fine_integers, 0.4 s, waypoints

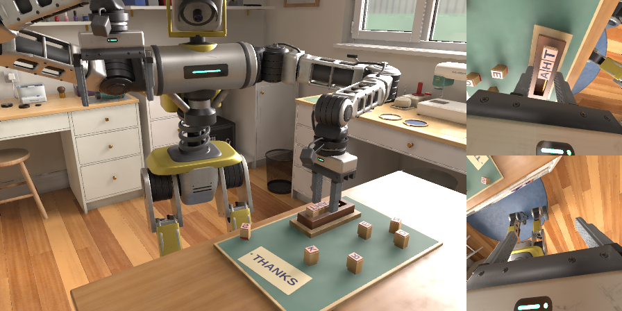R 289 -234 1162, 0 0 -100, 0 -100 0, 110. L 425 169 919, 0 0 -100, -98 -20 0, 40. Base. Camera 1034 -283 1314, -87 33 -36, 36 93 -1
28921,-23415,116229,-31403,18,-1,11000,42452,16880,91909,-24363,19802,-15,3984,0,0,0

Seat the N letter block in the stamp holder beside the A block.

28929,-23381,116219,-31403,17,-2,11000,44405,19412,94190,-21641,22745,-16,3984,-2,2,-1
